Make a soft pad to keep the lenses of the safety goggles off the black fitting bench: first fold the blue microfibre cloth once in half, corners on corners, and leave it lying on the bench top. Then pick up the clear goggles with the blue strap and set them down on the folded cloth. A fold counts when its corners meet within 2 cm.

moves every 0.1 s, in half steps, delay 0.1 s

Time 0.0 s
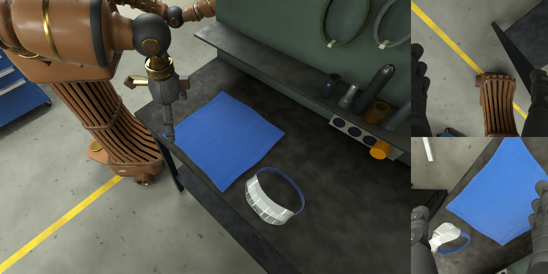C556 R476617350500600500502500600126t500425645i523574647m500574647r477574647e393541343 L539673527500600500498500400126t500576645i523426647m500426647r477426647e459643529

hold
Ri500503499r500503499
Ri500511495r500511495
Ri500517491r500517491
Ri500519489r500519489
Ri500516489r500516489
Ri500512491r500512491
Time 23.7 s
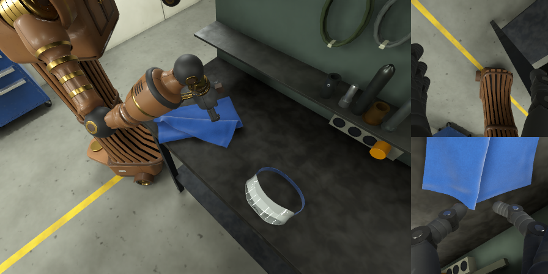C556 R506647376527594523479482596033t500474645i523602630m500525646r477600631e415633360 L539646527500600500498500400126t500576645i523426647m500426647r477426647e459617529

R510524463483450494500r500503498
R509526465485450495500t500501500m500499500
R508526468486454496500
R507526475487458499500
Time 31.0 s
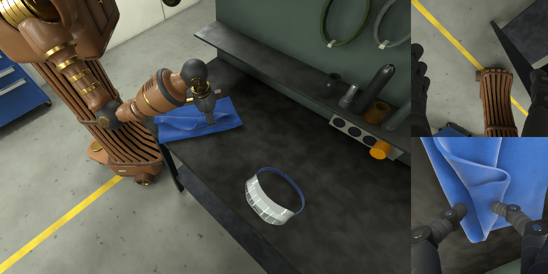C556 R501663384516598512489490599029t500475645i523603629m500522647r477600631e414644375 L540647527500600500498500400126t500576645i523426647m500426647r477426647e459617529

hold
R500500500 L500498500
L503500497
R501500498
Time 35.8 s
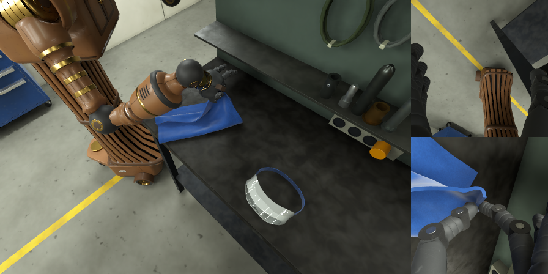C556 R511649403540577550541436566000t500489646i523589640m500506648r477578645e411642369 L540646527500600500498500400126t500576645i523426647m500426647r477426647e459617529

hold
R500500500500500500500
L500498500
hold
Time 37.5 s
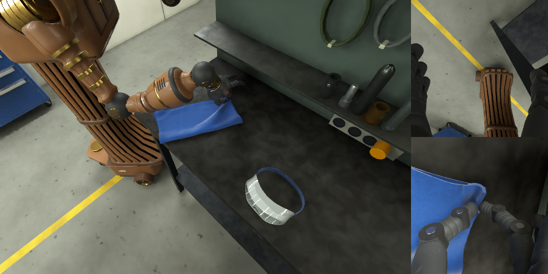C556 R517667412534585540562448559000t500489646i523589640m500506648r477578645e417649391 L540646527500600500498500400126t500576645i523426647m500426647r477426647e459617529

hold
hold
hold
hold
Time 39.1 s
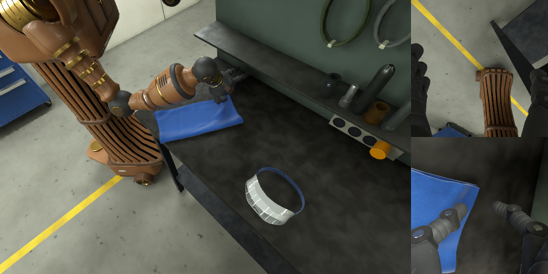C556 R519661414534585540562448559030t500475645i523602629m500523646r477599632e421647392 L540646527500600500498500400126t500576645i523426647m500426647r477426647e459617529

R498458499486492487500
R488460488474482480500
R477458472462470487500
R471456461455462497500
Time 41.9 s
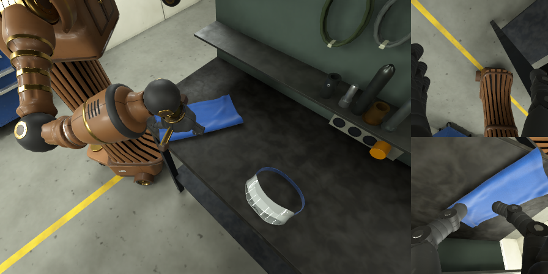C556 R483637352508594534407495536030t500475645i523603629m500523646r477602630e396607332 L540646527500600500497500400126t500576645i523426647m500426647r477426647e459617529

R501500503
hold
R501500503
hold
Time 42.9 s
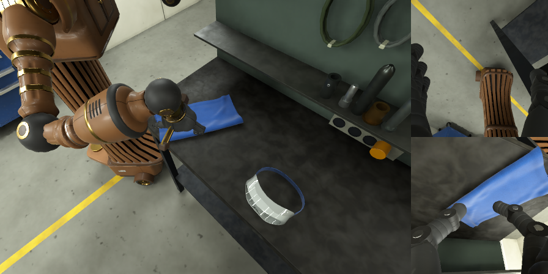C556 R483638353508594534407495535045t500468647i523598633m500531649r477597634e396607333 L540646527500600500498500400126t500576645i523426647m500426647r477426647e459617529

Rt500462497i500479512r500483510 L497496501
Rt500474495m500522496r500485507
R500498500t500485495m500510497
R502500501t500493497
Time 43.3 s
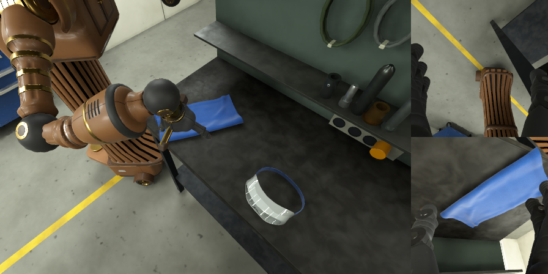C556 R483637353508594534407495536124t500429647i523575646m500571648r477577646e396607333 L539646527500600500497500400126t500576645i523426647m500426647r477426647e459617529

Rt500497498
R511498490495494496500t500507499i500491500m500492500r500491500
R529496469487484485500t500512500i500488500m500488500r500487500
R549494450481474478500t500511500i500490500m500489500
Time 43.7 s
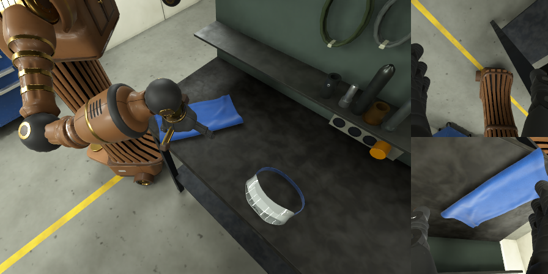C556 R485637351509594531405499532121t500429645i523568647m500568647r477569647e399609334 L539646527500600500498500400126t500576645i523426647m500426647r477426647e459617529

R566494431478464477500t500509499i500490499m500490499r500490499
R576496422474458480500t500507500i500490500m500489500r500489500 L501502498
R582500420471456482500t500506500i500490500m500489500r500488500
R582502420470456484500t500506500i500496500m500495500r500495500 L500500500
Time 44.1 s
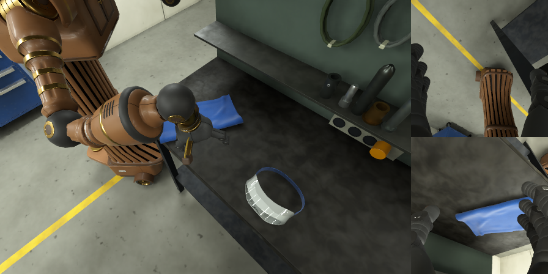C556 R500636335518597519402518502096t500440645i523555647m500554647r477555647e415613342 L540646527500600500498500400126t500576645i523426647m500426647r477426647e459617529

R579502421470456484500t500507500i500496500m500496500r500495500
R579506421468456483500t500508500i500496500
R579512421468456483500t500498500i500499500m500499500r500499500
R575518426468458483500t500502500i500497500m500496500r500496500
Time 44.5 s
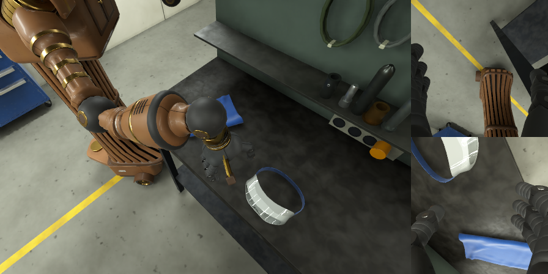C556 R519638318525597506410525465084t500447645i523550647m500549647r477549647e433607351 L539646527500600500498500400126t500576645i523426647m500426647r477426647e459617529

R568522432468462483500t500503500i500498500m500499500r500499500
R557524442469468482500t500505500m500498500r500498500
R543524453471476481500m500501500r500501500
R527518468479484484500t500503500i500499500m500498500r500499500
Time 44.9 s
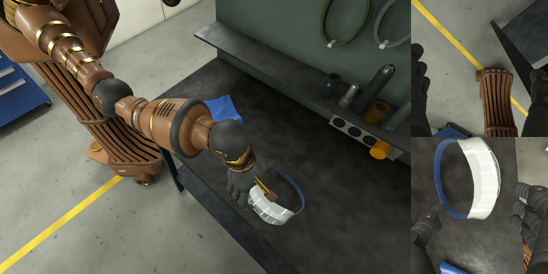C556 R533643304536593493427524436081t500449645i523548647m500547647r477547647e441601354 L540647527500600500498500400126t500576645i523426647m500426647r477426647e459617529

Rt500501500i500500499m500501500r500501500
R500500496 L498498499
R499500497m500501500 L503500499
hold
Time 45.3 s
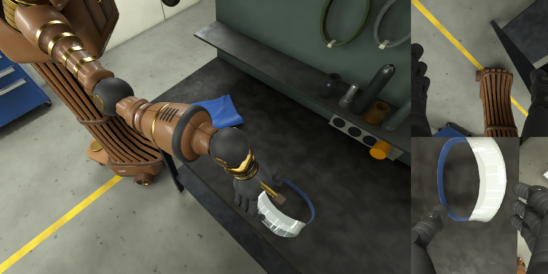C556 R535645301542590489431523431080t500450645i523548646m500548647r477547647e440601354 L539646527500600500498500400126t500576645i523426647m500426647r477426647e459617529

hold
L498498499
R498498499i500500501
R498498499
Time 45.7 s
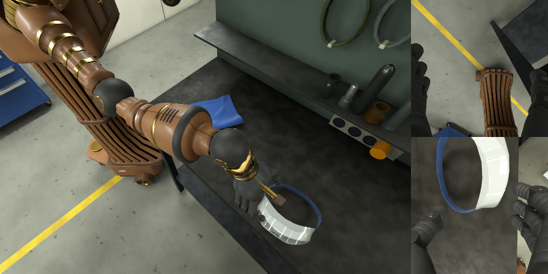C556 R535645301542590489431523431080t500450645i523548646m500548647r477548647e440601354 L540646527500600500498500400126t500576645i523426647m500426647r477426647e459617529

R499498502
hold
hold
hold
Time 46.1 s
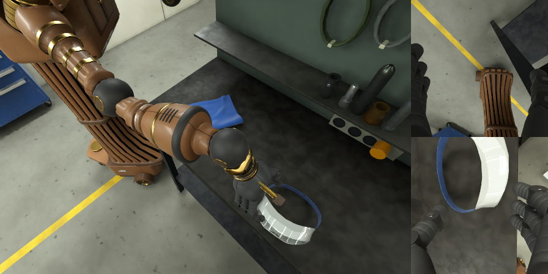C556 R535645301542590489431523431080t500450645i523548647m500548647r477548647e440602354 L540646527500600500498500400126t500576645i523426647m500426647r477426647e459617529

R504498491493498497500
R508498482484496491500
R511500474477496488500
R514500469473496486500
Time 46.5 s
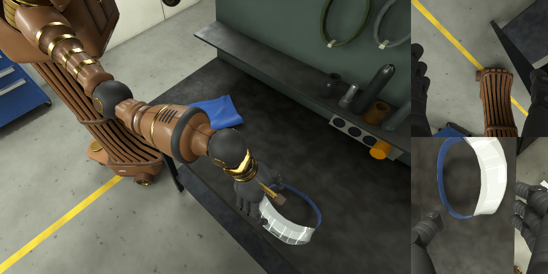C556 R537645297547586481434520428080t500450645i523548647m500548647r477548647e438605354 L540646527500600500498500400126t500576645i523426647m500426647r477426647e459617529

R515504467472496483500
R513508466472496483500
R510508474476496485500
R508506482483498490500
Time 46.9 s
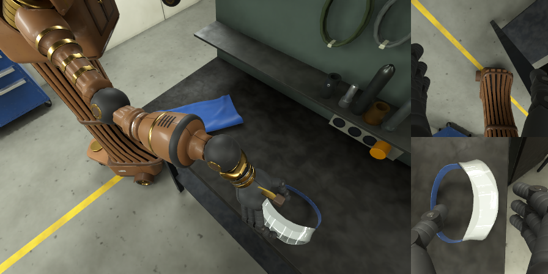C556 R541646290557575466438512422080t500450645i523548647m500548647r477548647e434610353 L539646527500600500498500400126t500576645i523426647m500426647r477426647e459617529

R504504491492498494500
hold
hold
hold
R498498499
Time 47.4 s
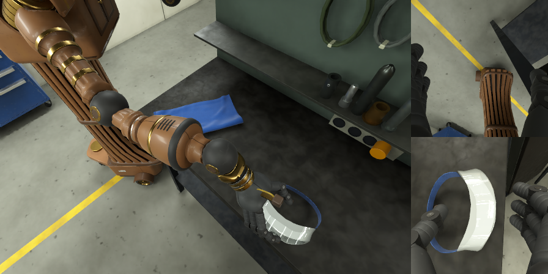C556 R541647289559572464439511421080t500450645i523548647m500548647r477548647e433611353 L539646527500600500498500400126t500576645i523426647m500426647r477426647e459617529

hold
R498498499
hold
R498500499
hold
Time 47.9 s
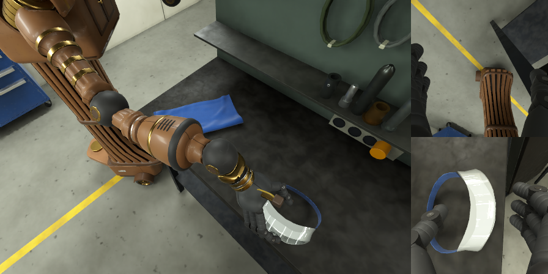C556 R541647288559572464439511421080t500450645i523548647m500548647r477548647e433611353 L540646527500600500497500400126t500576645i523426647m500426647r477426647e459617529

hold
R500498500 L497498501
R508508501t500505500i500496500m500495500r500495500 L501500503
R514528498
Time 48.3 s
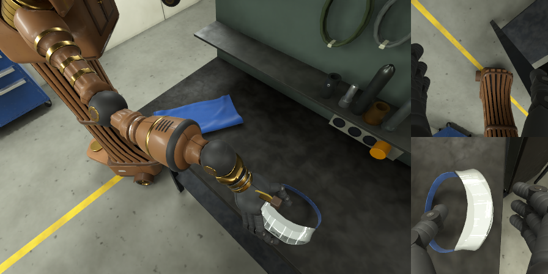C556 R541647288559572464439511421078t500451645i523547647m500547647r477547647e433611353 L539646527500600500498500400126t500576645i523426647m500426647r477426647e459617529

R514544493i500496500r500495500 L501500503
R511552494498502499500i500496500m500497500
R504550495
R499542497t500498500i500500499m500499500 L497498497
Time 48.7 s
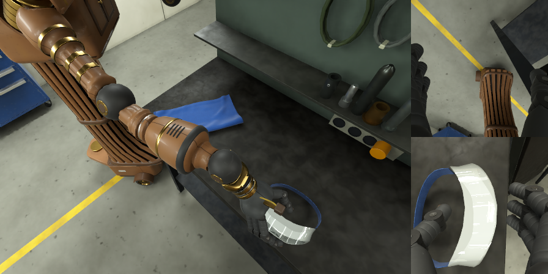C556 R544658287559572464439511422070t500455645i523543647m500542647r477542647e439607357 L540646527500600500498500400126t500576645i523426647m500426647r477426647e459617529

R498526499t500503500i500498500m500497500r500497500
Rt500502500i500499500m500499500r500499500
Rt500503499i500498500m500498500r500498500
Rt500501500i500501500m500501500r500501500 L499500502
Ri500501500
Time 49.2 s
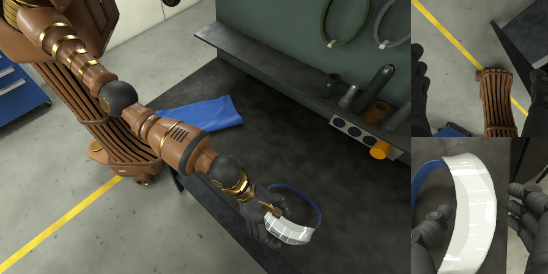C556 R544662287559572463439511422066t500457645i523541647m500541647r477541647e440607358 L539646527500600500498500400126t500576645i523426647m500426647r477426647e459617529

Rt500505500i500495500m500495500r500495500
Ri500495500m500495500r500495500
Ri500495500m500495500r500495500
Rt500505500i500495500m500495500r500495500
Rt500505500i500495500m500495500r500495500
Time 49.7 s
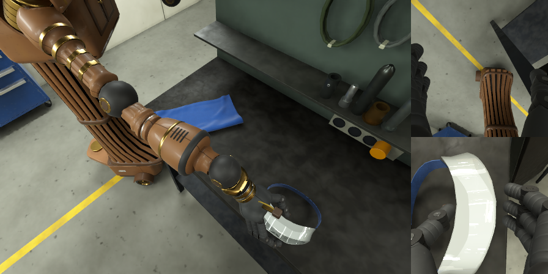C556 R544662287559572463439511422058t500461645i523537647m500536647r477537647e440607357 L539646527500600500498500400126t500576645i523426647m500426647r477426647e459617529

Rt500505500i500495500m500495500r500495500
Rt500505500i500495500m500495500r500495500
Rt500505500i500495500m500495500r500495500
Rt500505500i500495500m500494500r500495500
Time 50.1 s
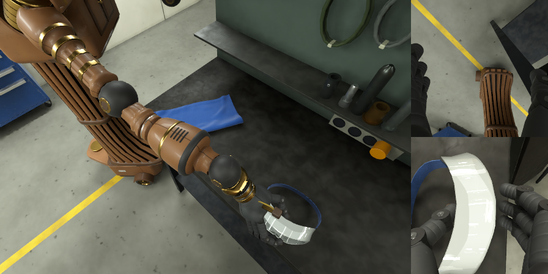C556 R544662286559572463439511422047t500466645i523531647m500531647r477531647e440607357 L540646527500600500498500400126t500576645i523426647m500426647r477426647e459617529

Rt500506500i500495500m500494500r500495500 L498498499
R497498501t500506500i500495500m500500499r500495500
Rt500500499i500495500r500495500 L500498500
R499500497i500495500r500499500 L500500500
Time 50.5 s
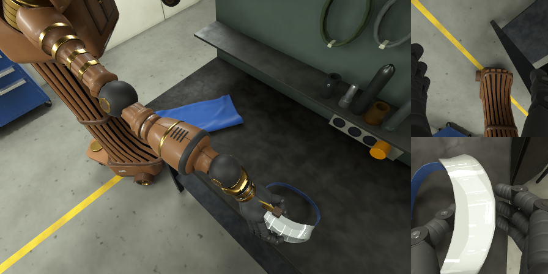C556 R544662287559572463439511422039t500471645i523525647m500528647r477527647e440607358 L539646527500600500498500400126t500576645i523426647m500426647r477426647e459617529

Ri500495500 L501500498
Ri500494500
Rt500503499i500499499r500497499
Rt500508499i500498499m500497500r500495499
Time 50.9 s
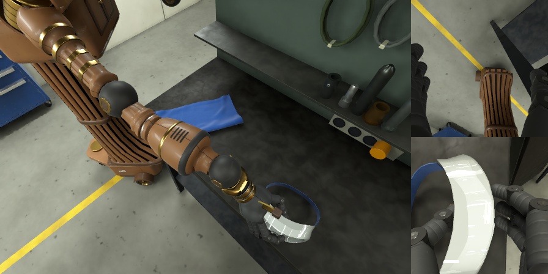C556 R544662286559572463439510422042t500468645i523521647m500528646r477526647e440607357 L540646527500600500498500400126t500576645i523426647m500426647r477426647e459617529

R501498503t500513497i500496498m500495499r500493498 L498500504
Rt500514497i500494498m500494499r500493498
Ri500492498m500495499r500491498
hold
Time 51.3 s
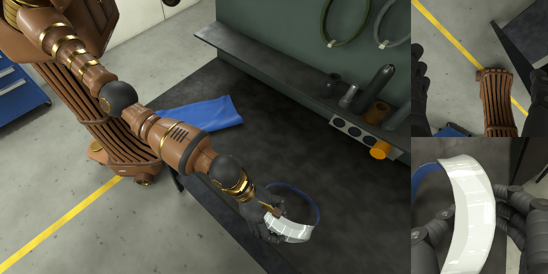C556 R544662287559572463439510422037t500472644i523522647m500526646r477525647e440607357 L540646527500600500498500400126t500576645i523426647m500426647r477426647e459617529

hold
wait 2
R501498503
hold
hold
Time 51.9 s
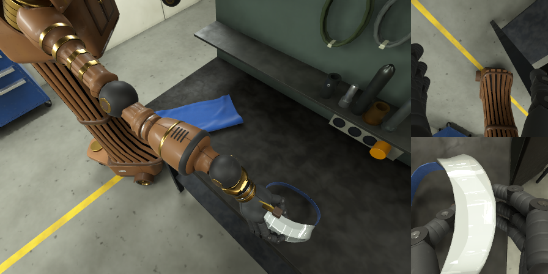C556 R544662287559572463439510422037t500472644i523522647m500526646r477525647e440607358 L540646527500600500498500400126t500576645i523426647m500426647r477426647e459617529

hold
R500488500
R500474500
R497458503
R494450508500498500500
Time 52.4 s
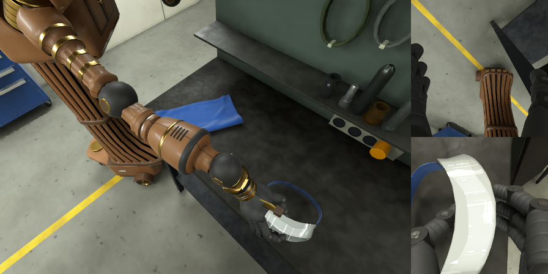C556 R544658287559572463439511422037t500472644i523522647m500526646r477525647e438608357 L540646527500600500498500400126t500576645i523426647m500426647r477426647e459617529

R490448517500492500500
R485456524502486501500
R488474517
R495490506500496500500
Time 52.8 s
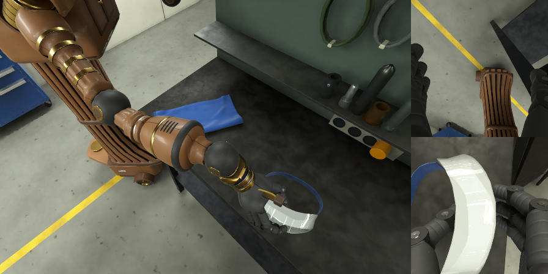C556 R542648291561572467444510418037t500472644i523522647m500526646r477525647e432612353 L540647527500600500497500400126t500576645i523426647m500426647r477426647e459617529

hold
L501500503
hold
R498498505
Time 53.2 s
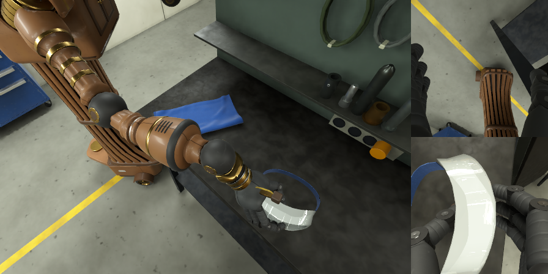C556 R542648291561572468445510417037t500472644i523522647m500526646r477525647e432612353 L540646527500600500498500400126t500576645i523426647m500426647r477426647e459617529

R484494521501494498500
R470490543503486499500
R460486565502480501500
R452486582500476500500
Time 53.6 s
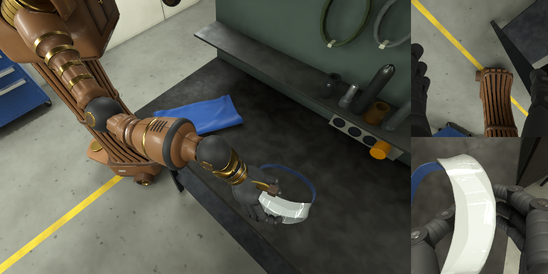C556 R537646300564572474452511413037t500472644i523522647m500526646r477525647e422618350 L540646527500600500498500400126t500576645i523426647m500426647r477426647e459617529

R449488589501472498500
R450488592502472501500
R452490592502472501500
R452492592502472501500
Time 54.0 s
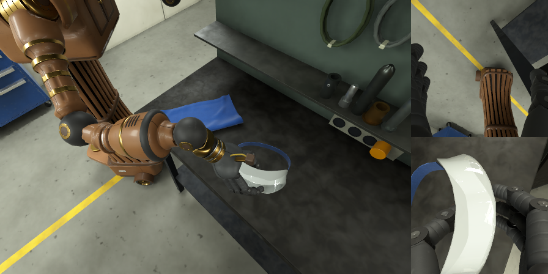C556 R527644318568572485468510406037t500472644i523522647m500526646r477525647e403620342 L539646527500600500498500400126t500576645i523426647m500426647r477426647e459617529

R452494592502472501500
R452496592503472499500
R450498592502472501500
R450500592502472501500
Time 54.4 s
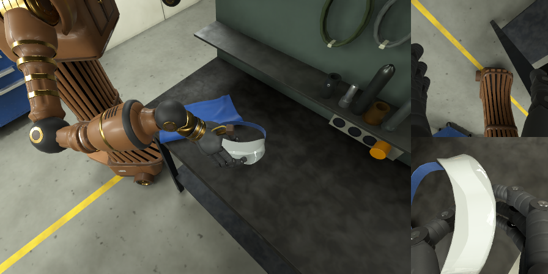C556 R516643339570572499488511401037t500472644i523522647m500526646r477525647e390614335 L540646527500600500498500400126t500576645i523426647m500426647r477426647e459617529

R453502591502472501500
R453506591502474501500
R453510591502474501500
R454516589502474501500
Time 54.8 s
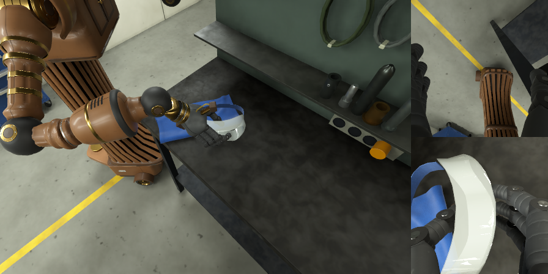C556 R506645359568572513508511401037t500472644i523522647m500526646r477525647e382606330 L539646527500600500498500400126t500576645i523426647m500426647r477426647e459617529

R458520580501480498500
R464524571501486498500
R471528555
R481532538
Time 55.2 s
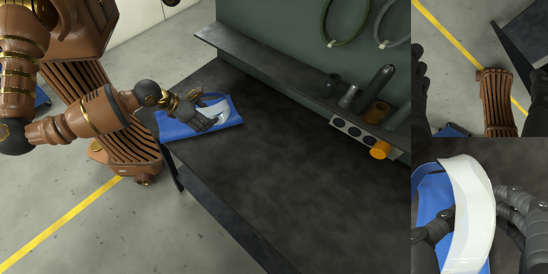C556 R497650376566572522521511403037t500472644i523522647m500526646r477525647e378611333 L539646527500600500498500400126t500576645i523426647m500426647r477426647e459617529

R489534519
R496532505501500503500
R498524499
R497516501
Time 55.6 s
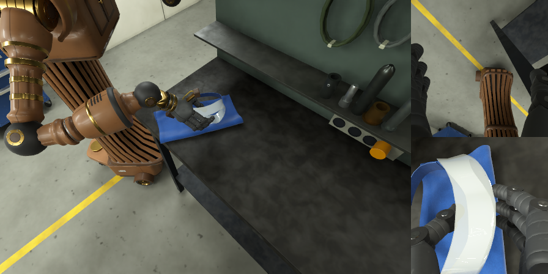C556 R495657380565572522521511403037t500472644i523522647m500526646r477525647e376621338 L539646527500600500498500400126t500576645i523426647m500426647r477426647e458617529

R499512502 L500498500
R501508498 L501500498
hold
hold
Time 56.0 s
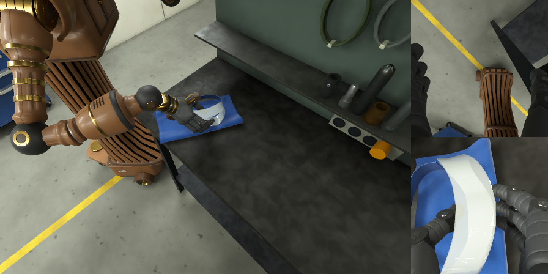C556 R495660380565572522521511403037t500472644i523522647m500526646r477525647e375622340 L539646527500600500498500400126t500576645i523426647m500426647r477426647e459617529

hold
L499498502
R499500502t500509498i500494498m500496499r500493498 L498498504
Rt500503500i500498500m500499500r500498500
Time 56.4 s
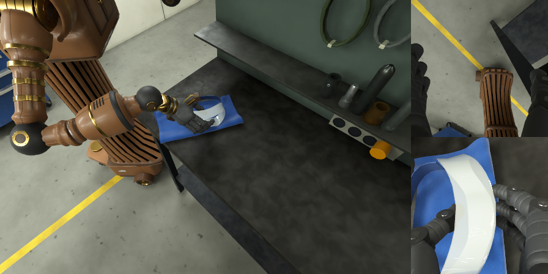C556 R495660380565572522521511403037t500472644i523522647m500526646r477525647e375623340 L540646527500600500498500400126t500576645i523426647m500426647r477426647e459617529

Rt500499500i500501500m500501500r500501500
Rt500498500i500502500m500502500r500502500
Rt500497500i500503500m500504500r500503500
Rt500496500i500504500m500505500r500504500 L500500500
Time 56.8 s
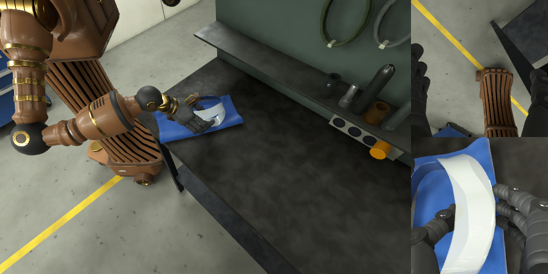C556 R495660380565572522521511403042t500469645i523524647m500528646r477527647e375623340 L539646527500600500498500400126t500576645i523426647m500426647r477426647e459617529

Rt500488500i500516500m500512501r500513500
Rt500486500i500518499m500513500r500515499
Rt500490500m500510500
hold
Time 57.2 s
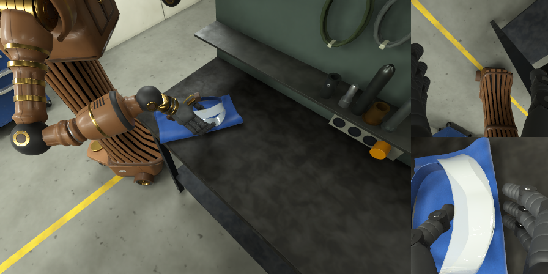C556 R495660380565572522521511403066t500458645i523541647m500541646r477541647e375623340 L540646527500600500498500400126t500576645i523426647m500426647r477426647e459617529

Rr500502500
Ri500501500
R500498500
R500490500
R500480500
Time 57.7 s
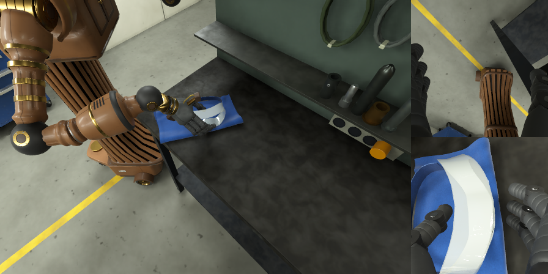C556 R495659380565572522521511403069t500456645i523543646m500543646r477543647e376622339 L540646527500600500498500400126t500576645i523426647m500426647r477426647e459617529

R500466500499500502500
R500452500498500505500
R500438500495500511500
R503430497494500517500
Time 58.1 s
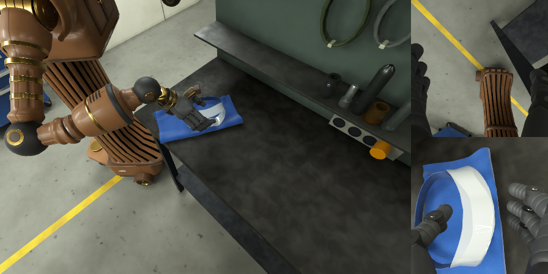C556 R495649380562576521520510403069t500456645i523543646m500543646r477543647e380615335 L539646527500600500498500400126t500576645i523426647m500426647r477426647e459617529

R510426487493500521500
R517426477491500525500
R526432466490500526500
R534440454490500526500
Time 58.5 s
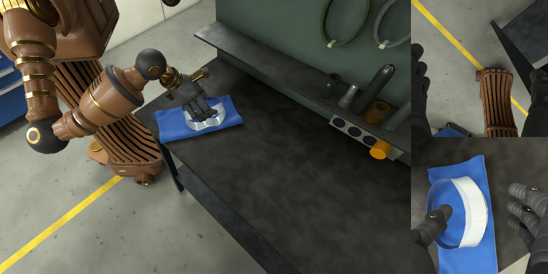C556 R498633375548586516518508402069t500456645i523543646m500543646r477543647e398620340 L539646527500600500498500400126t500576645i523426647m500426647r477426647e459617529

R534454454492500523500
R528470462494500517500
R514484478496500509500 L496496500
hold
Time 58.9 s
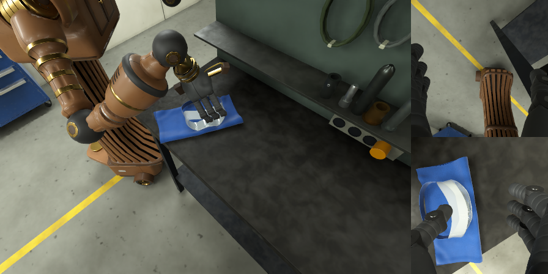C556 R504626366536593512517506402069t500456645i523543646m500543646r477543647e414622348 L540646527500600500497500400126t500576645i523426647m500426647r477426647e459617529

hold
hold
hold
hold
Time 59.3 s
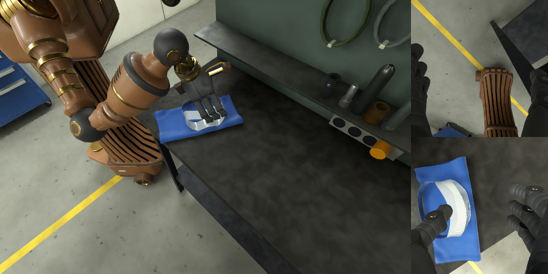C556 R504626366536593512517506402069t500456645i523543646m500543646r477543647e415622349 L540646527500600500498500400126t500576645i523426647m500426647r477426647e459617529

hold
R500500500
hold
hold
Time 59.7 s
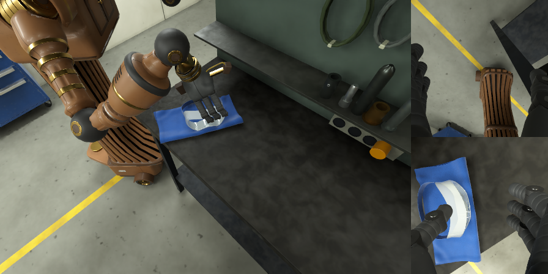C556 R504626366536593512517506402069t500456645i523543646m500543646r477543647e415623349 L539646527500600500498500400126t500576645i523426647m500426647r477426647e459617529

hold
hold
hold
hold
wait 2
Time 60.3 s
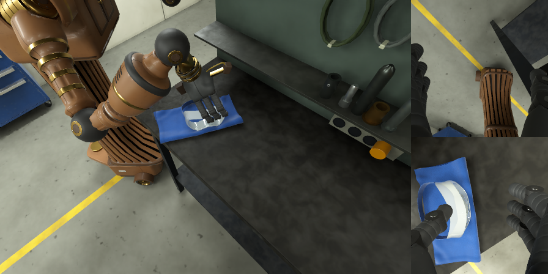C556 R505626366536593512517506402069t500456645i523543646m500543646r477543647e415623349 L540646527500600500498500400126t500576645i523426647m500426647r477426647e459617529

hold
hold
hold
hold
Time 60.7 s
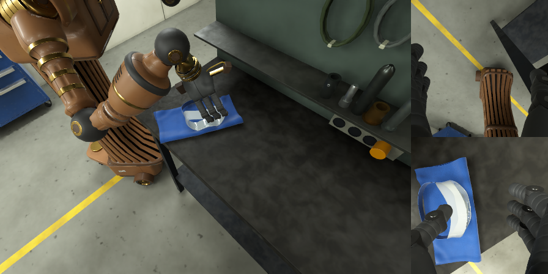C556 R504626367536593512518506402069t500456645i523543646m500543646r477543647e415623349 L539646528500600500498500400126t500576645i523426647m500426647r477426647e459617529

hold
hold
hold
